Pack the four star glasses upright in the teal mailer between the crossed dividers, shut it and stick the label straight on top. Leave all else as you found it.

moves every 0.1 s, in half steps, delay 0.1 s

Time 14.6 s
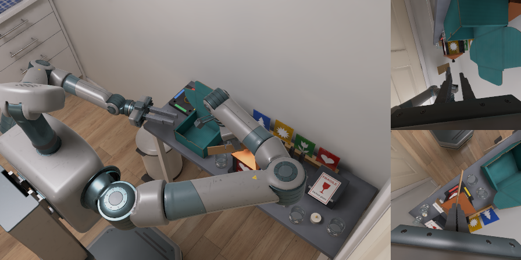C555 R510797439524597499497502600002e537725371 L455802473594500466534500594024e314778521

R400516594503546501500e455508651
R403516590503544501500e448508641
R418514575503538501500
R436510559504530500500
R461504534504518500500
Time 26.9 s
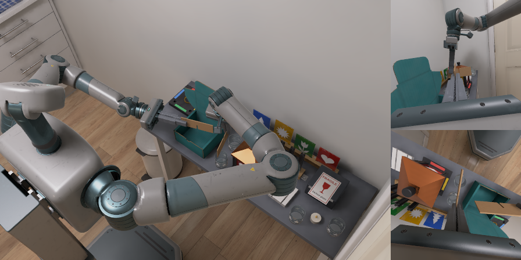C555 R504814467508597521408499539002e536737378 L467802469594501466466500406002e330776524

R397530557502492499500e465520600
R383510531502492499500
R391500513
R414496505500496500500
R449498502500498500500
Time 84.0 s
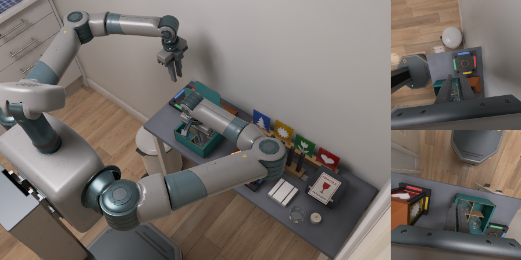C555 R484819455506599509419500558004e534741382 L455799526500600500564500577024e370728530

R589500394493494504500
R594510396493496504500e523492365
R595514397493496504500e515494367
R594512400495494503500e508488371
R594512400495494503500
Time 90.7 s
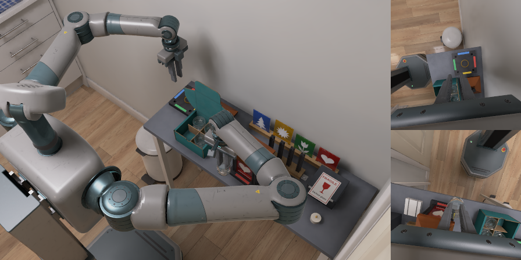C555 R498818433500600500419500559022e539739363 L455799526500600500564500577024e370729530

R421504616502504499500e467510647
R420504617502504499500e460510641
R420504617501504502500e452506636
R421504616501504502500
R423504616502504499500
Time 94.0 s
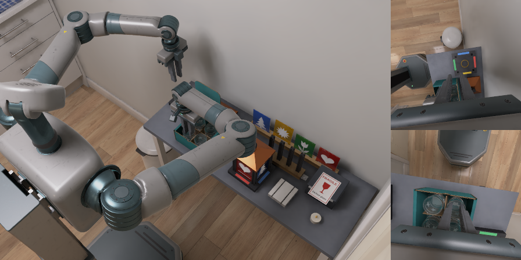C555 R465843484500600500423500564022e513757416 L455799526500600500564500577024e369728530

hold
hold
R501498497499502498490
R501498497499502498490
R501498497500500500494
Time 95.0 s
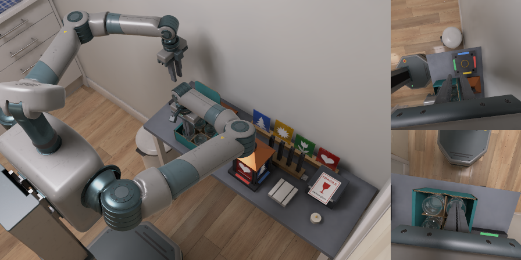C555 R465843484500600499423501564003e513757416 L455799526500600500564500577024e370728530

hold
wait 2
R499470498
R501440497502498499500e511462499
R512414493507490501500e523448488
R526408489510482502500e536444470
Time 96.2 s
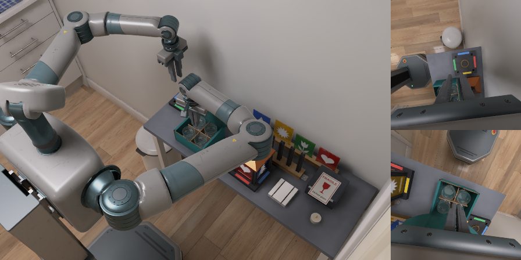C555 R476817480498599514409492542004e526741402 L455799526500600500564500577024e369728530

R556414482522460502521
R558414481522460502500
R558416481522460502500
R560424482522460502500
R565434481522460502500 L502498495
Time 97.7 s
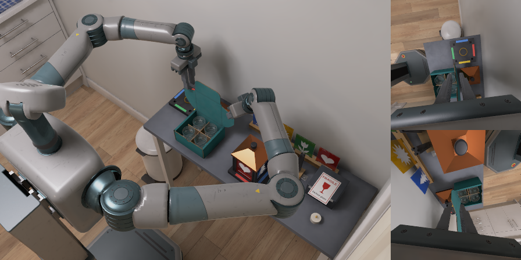C555 R512799473464583544414489450025e539744359 L469799515500600500564500577024e384728525

R520534503522460502500
R520534503523460501500
R517534502522462499500
R514530501521466500500
R507518501513478500500
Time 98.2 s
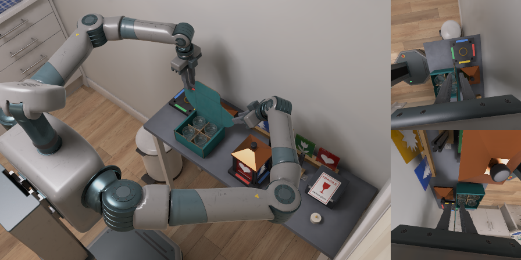C555 R517807474451575544432498426025e537754360 L469799515500600500564500577024e384729525

R502508499
hold
hold
hold
hold
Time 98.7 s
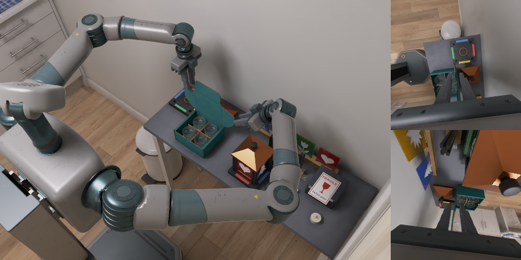C555 R517808474449574544436501423025e537756360 L469799515500600500564500577024e384728525

hold
R496498502
hold
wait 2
R488508507498500501494 L493512499500500500494
R478520514497498499500 L491528500
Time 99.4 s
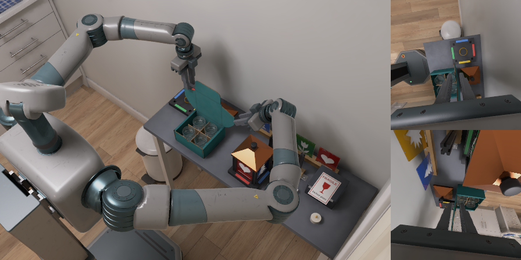C555 R517808474449574544436501424021e536756361 L469799515500600500564500577024e384729525

R470532520 L489544501
R467538524 L494552501499500498500
R471536522e492516527 L496550500
R473532517500502500500 L497542499
R480518509500510500500 L496526497500492500500
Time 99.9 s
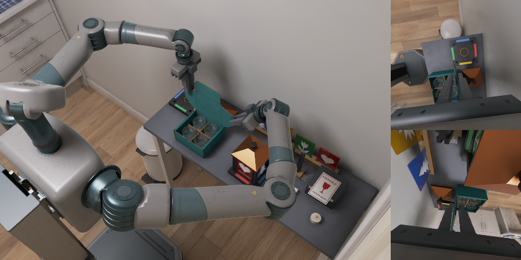C555 R512816479448575542436500423019e535759366 L468808515500600500564500577018e383735525

R484508500500520500482 L493512495500480500482
R488500490500532500500 L491502491500468500500e500498500
R486498487500540500500 L489498488500460500500
R484500486500546500500 L490498485500454500500
R484500486500546500500 L491498487500452500500
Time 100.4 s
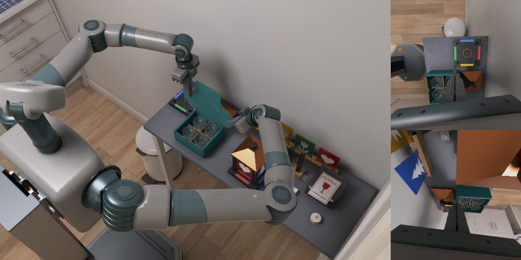C555 R509818478458575551423500437002e536758357 L467811513500600500549500587002e382735525

R482500487500546500500e505484463 L492498486500452500500
R480500488498546501500e505484475 L493498488500452500500
R479500491498546501500 L494498485500452500500
R479500491498546501500 L494498485500452500500
R477500492498546501500 L496498484498452501500
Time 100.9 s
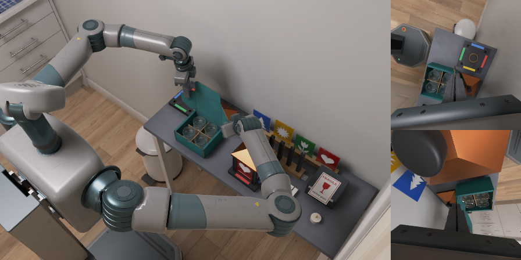C555 R505817476478574563406500467002e537756351 L466811510501600500515500599002e381735526

R477500494498546501500 L497498486498452501500
R478500496498546501500 L497498486498452501500
R477500499498546501500 L499498485500452500500
R478500501498546501500 L499498485500452500500e513496495
R477500503498546501500 L501498486500452500500
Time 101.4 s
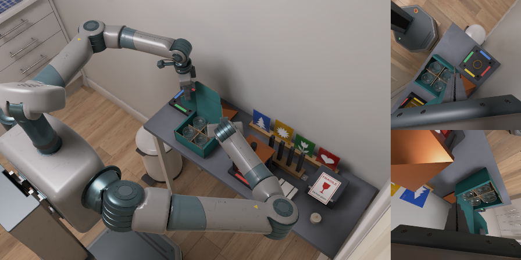C555 R501817475501574567400500502002e535764354 L466811507501600500480500598002e382736525

R478500505498546501500 L501498486498452501500
R478500505498546501500e478536569 L502498487498452501500
R479500507498546501500 L504498486498454501500
R479500507498544501500 L504498486500454500500
R480500509500544500500 L506498486500452500500
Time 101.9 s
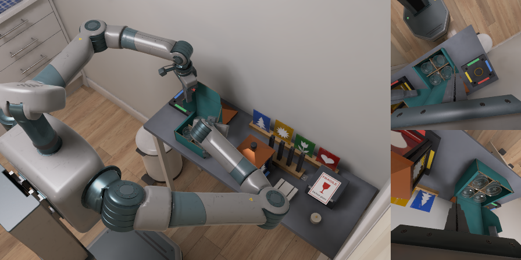C555 R497817476524574562407500536002e530773368 L467811505500600500448500585002e384735524

R480500509500544500500 L506498486500452500500
R481500510498542501500 L507498487498456501500
R482500509500538500500 L505498488500462500500
R483504502509524495500e472526542 L500502487508474494500
R486510494517512489500e484528508 L491506482516486487500
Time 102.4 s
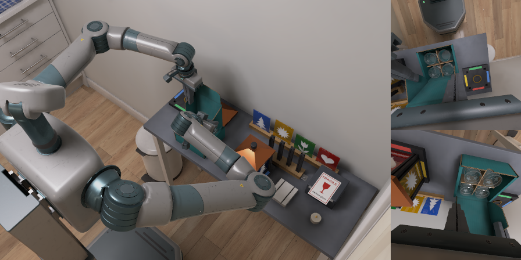C555 R494817478543574552423500564002e522781384 L469811502500600501423500564002e386736524

R484516486524502481500e489534483 L483510477524496481500
R484518483526498477500 L480514475527500479500
R484522483530498475500 L477516474530502475500
R485522485530498475500 L478520475530500475500
R486524487530498475500 L478522475530500475500
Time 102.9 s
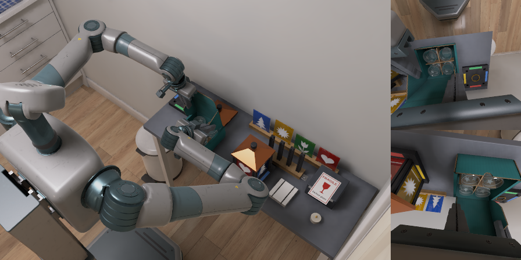C555 R491821475555555563425499566002e519790379 L465814498516597520421500562002e381736526

R486524487530500475500e477544474 L481524476530500475500e499524498
R487526489529500473500e475542479 L481526476530500475500e504530495
R489526488527500474500e474540482 L482526478528500476500e510536493
R491524491525500478500e476536485 L485524481525500478500e510540493
R492518493520500483500e481528490 L489520483519502481500
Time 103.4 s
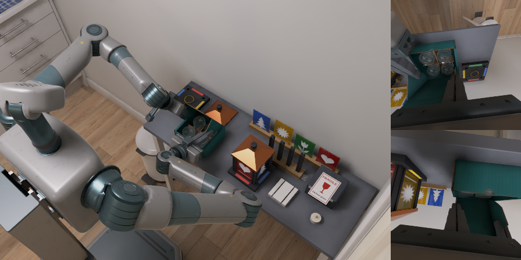C555 R489826473562527573424498565002e513799373 L462819494534584542421501561002e383743525

R494512497510500490500 L492512489
hold
R497500499
R497500499497500499500
L498500496498502501500
hold
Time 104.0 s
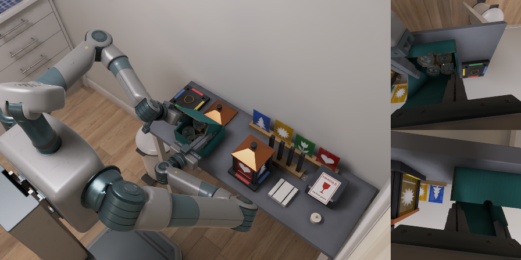C555 R488828472564517575424498565002e512802372 L461821493539578549421501562002e384746524

hold
L497498499500500500500
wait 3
L499498498500500500512
hold
L497496499
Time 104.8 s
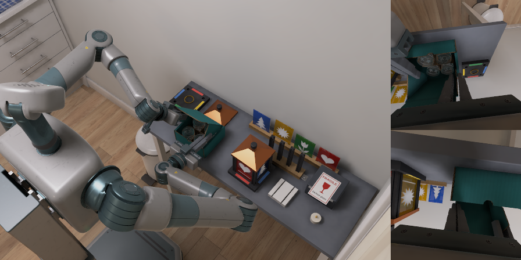C555 R488828472564517575424498565002e512802372 L461821492539578549421501562014e384746524

L489480488497500499500
L477458474496502500500
L462444475492504506500
L451444490486506516510e465444519
L449450511482512526500e445432525
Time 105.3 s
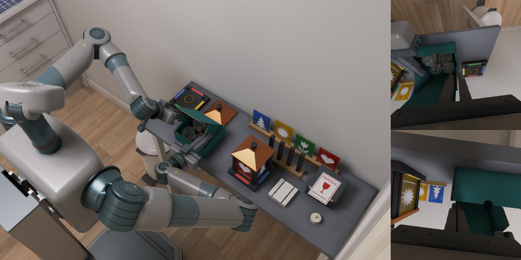C555 R488828472564517575424498565002e512801372 L456814489538581545422501563023e381741525

Re501500502 L456452523479518529500e437422527
L468452521482526530500e444430518
L482450517484532529500e455434513
L490450512488536529500
L496450509488538529536
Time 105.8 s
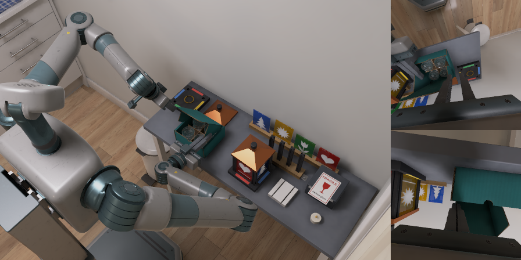C555 R488828472564517575424498565002e512801372 L449804493525593528436494577024e370726530

L501452506490538528500
L507454505489540526500
L515460503490542524500
L523464497490544519500
L528472494491544516500
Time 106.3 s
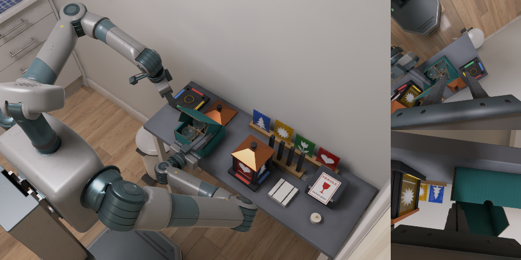C555 R488828472564517575424498565002e512801372 L452795494514598515464491593060e371718528

L534476491491546516500
L537480489492546515500
L539480488491546514500
L541484487491546514500
L541488487491546514500
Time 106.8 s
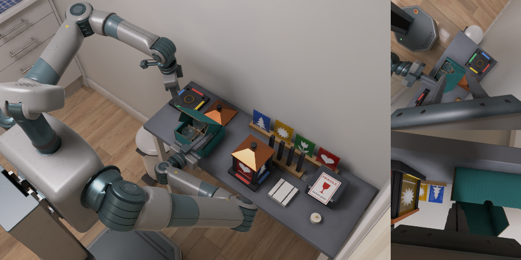C555 R488828472564517575424498565002e512801372 L460790492505600505497495600060e379717525

L541494487493546513500
L540500486494546510500e553508476
L540508486494548506500e547508477
L540514486495548503500e545512478
L541518487496548502500e545520478
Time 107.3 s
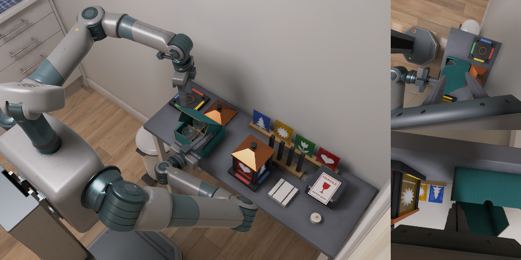C555 R488828472564517575424498565002e512802372 L469791489499600499532502595060e390718520

L542522485498548501500
L539524484498546501500
L534524484498542501500
L517524482498530501500
L496526475498516501500
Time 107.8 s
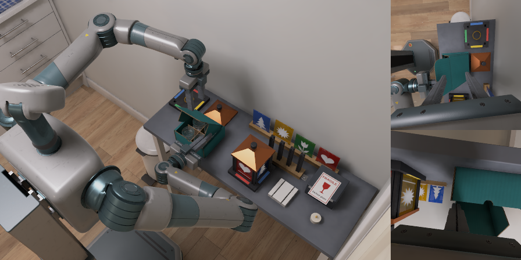C555 R488828472564517575424498565002e512802372 L477796486496600498561504579060e399723516

L480530470496506502500
L474530473
L479534477495500503500
L481540481495500503500
L485544485494500506500
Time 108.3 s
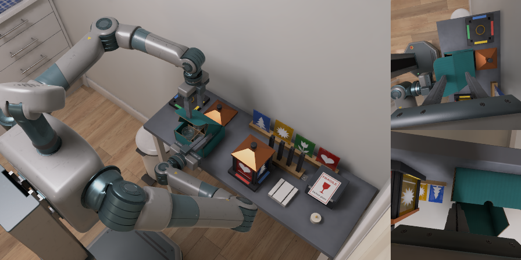C555 R488828472564516575424498565002e511802372 L474803481495600495563507578059e399728517

L490544490496500505500
L494542497496500505500
L498542501495500503500
L501538506495500503500e512524493
L505536509496500505500
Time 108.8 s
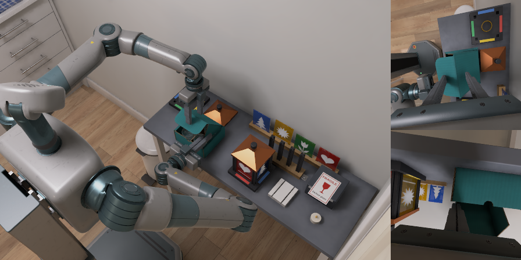C555 R488828472564516575424498565002e511802372 L473812480492599491562512577060e399734516

L508530514494500506500
L510528515492500506500
L510524515490500507500
L507518512490500507500
L505512509494500506500
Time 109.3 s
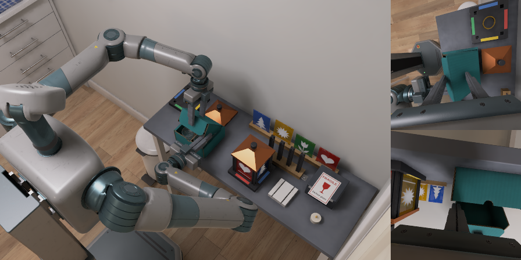C555 R488828472564517575424498565002e512802372 L475817483486598484562521576060e403739514

hold
L499504503
L498502501500498500500
hold
R498500501498500501511
hold
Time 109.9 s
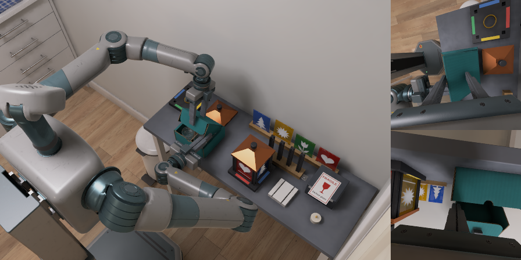C555 R488828472564517575424498565002e512802372 L476817484485597483561523576060e403740513

hold
hold
R497496499
R483492480
R460486455
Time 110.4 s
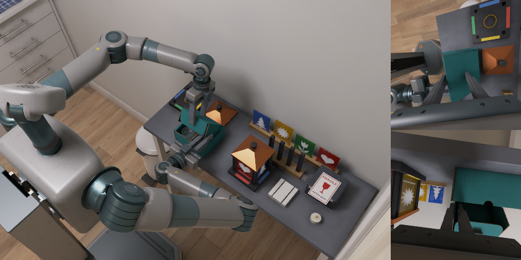C555 R488828472564518575424498565013e512803372 L476817484485597482561523576060e403740513

R436484427e470544464
R425480411e448568437
R454482405495500491500e456562404
R496484403490498481500e486528385
R547488405484494470500e532476381 L496504500504500495500
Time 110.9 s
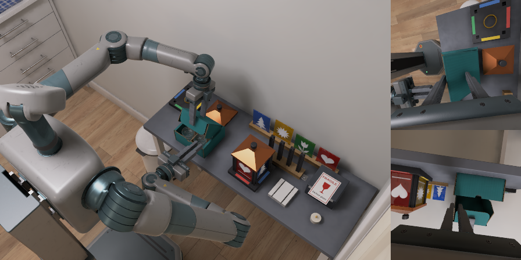C555 R477825454564518575424503564013e505813357 L476818484485597482561523576060e403740513

R577492407479492464517e563436385 L495510498509500491500
R594494409475490461500e575410385 L490516494514500488500
R597494410474490459500e571398386 L489520492518498483500
R597496410475490461500e562392386 L487522489522500482500
R599496409475492461500e551388387 L487522489522500482500
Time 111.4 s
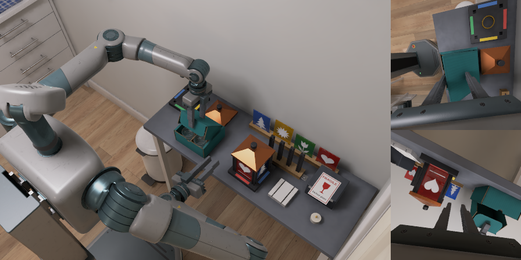C555 R496824435563514577424535555030e518795332 L475821482494600493562509578060e399739516

R599496409474492459500e538388389 L487522489522500482500
R599496409474490459500e525386389 L488522490522500482500
R600496415474490459500e519386399 L488524490522500482500
R604498422475490461500 L489522492521500484500
R611500432474492459500 L492518493
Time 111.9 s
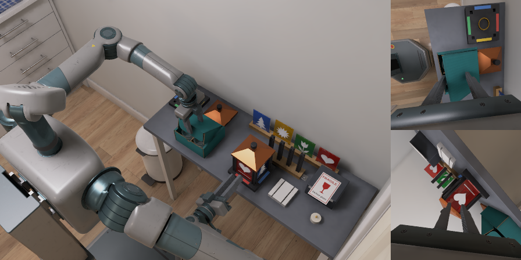C555 R518824416560511579436565541030e524771309 L473826480509599510562487577060e397738518

R617500438474492459500 L493514495504500498500
R619502443472492460500 L493510495490500507500
R620502445473490462500 L491506496481500515500
R621502447473490462500 L493502495475500520500
R620502450475490461500 L494500497475500520500
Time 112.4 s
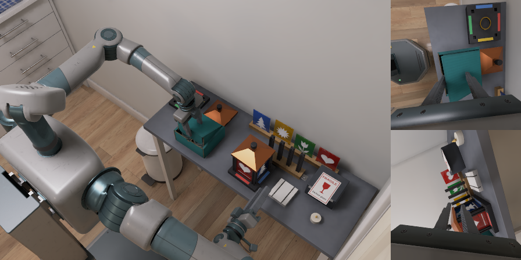C555 R544824403557509581456587521030e522754296 L472827479505600505563493578060e397739517

R621500456474492459500 L493502495478500518500
R623500464474492459500 L493502495484498513507
R622500469472492460500 L492504493
R621500472473492462500
R605498476478492467500 L493504495496500502500
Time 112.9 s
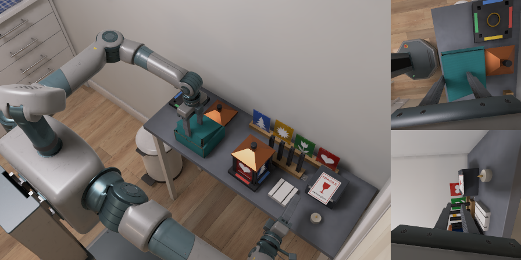C555 R570825395554509584483599501030e521749292 L471827479496600496562505578068e398741517

R584496478481494474500
R552498486489496483500
hold
hold
hold
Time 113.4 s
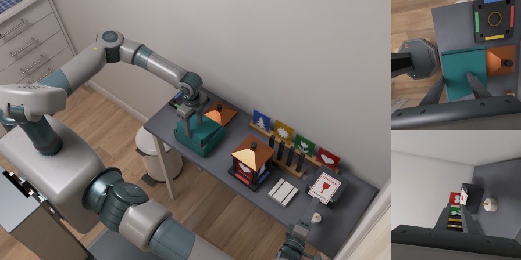C555 R582825392552509585495600492030e522749293 L471827478497600495562506578068e398742517

R497496499500502500500
hold
hold
hold
L494502497
L494506497
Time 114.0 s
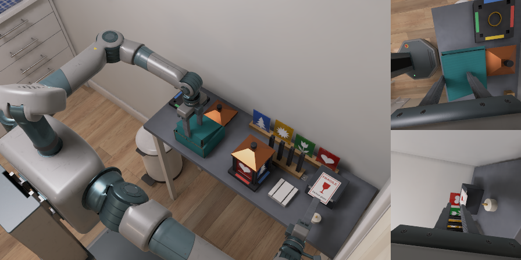C555 R582825392553509584495600492030e522749293 L471827478497600495562506578068e398742517

L493510495
L493512495
L493514495
L493514495
L493514495
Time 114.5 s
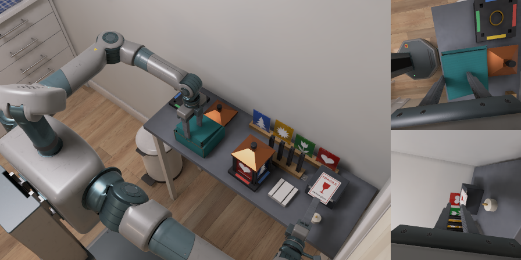C555 R582825392553509584495600492030e522749293 L471830478496600495563506578068e398743517

L494512497
L495514496
L495514496
L496514497
L496512497
